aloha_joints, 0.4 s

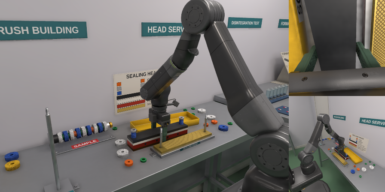R joints -12 44 90 0 46 105, 550 41 805, 0 0 -100, -100 4 0, 72. Torso joints 391. Base. Camera -174 582 1283, 80 -51 -30, -54 -84 0
[-0.217, 0.767, 1.573, 0.001, 0.801, 1.826, 0.65, 0.391, 0.000, 0.000, 0.000]

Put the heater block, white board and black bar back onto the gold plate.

[-0.217, 0.768, 1.573, 0.001, 0.803, 1.827, 0.44, 0.391, 0.000, 0.000, 0.000]
